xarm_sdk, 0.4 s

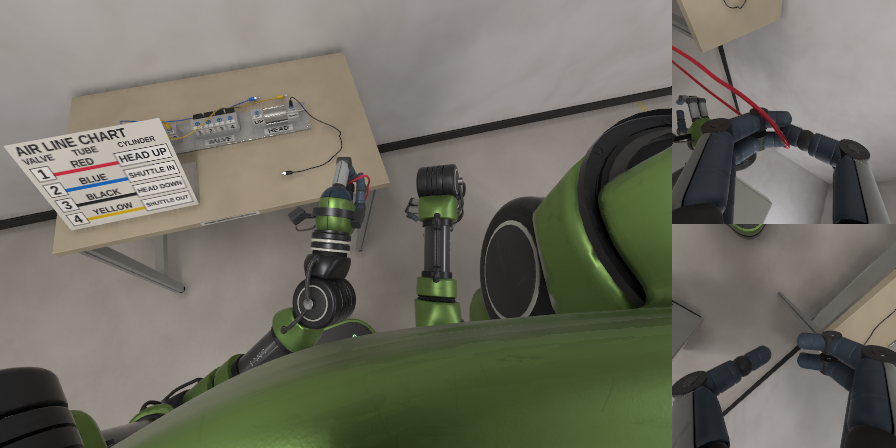R 346 -362 1031, 26 7 -96, 67 71 23, 25, tips 0 -21 130, 12 21 130, -12 20 130. L 368 -152 1339, 76 -56 -34, 44 6 89, 0, tips 0 1 126, 12 -2 129, -12 -2 129. Base. Head -19 67. Camera 87 -20 1822, 38 -13 -92, -32 -95 0
right.set_servo_cartesian([346.4, -361.7, 1031.5, 166.4, 8.2, 134.6])
right.set_gripper_position(167)
right.move_thumb(0.0, -21.3, 129.6)
right.move_index(11.5, 20.8, 130.3)
right.move_middle(-11.5, 20.3, 130.4)
left.set_servo_cartesian([367.7, -152.0, 1339.5, 110.6, 17.0, 59.6])
left.set_gripper_position(0)
left.move_thumb(0.0, 0.8, 125.8)
left.move_index(11.5, -1.6, 129.1)
left.move_middle(-11.5, -2.2, 128.6)
base.move(0.0, 0.0, 0.0)
head.move(-18.8, 66.6)

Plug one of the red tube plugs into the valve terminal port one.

right.set_servo_cartesian([346.6, -361.6, 1031.5, 166.4, 8.2, 134.6])
right.set_gripper_position(170)
right.move_thumb(0.0, -21.5, 129.7)
right.move_index(11.5, 21.0, 130.4)
right.move_middle(-11.5, 20.6, 130.5)
left.set_servo_cartesian([367.7, -151.9, 1339.6, 110.6, 17.0, 59.6])
left.move_thumb(0.0, -8.3, 118.3)
left.move_index(11.5, 7.4, 123.1)
left.move_middle(-11.5, 6.5, 123.4)
base.move(0.1, 0.0, 0.0)
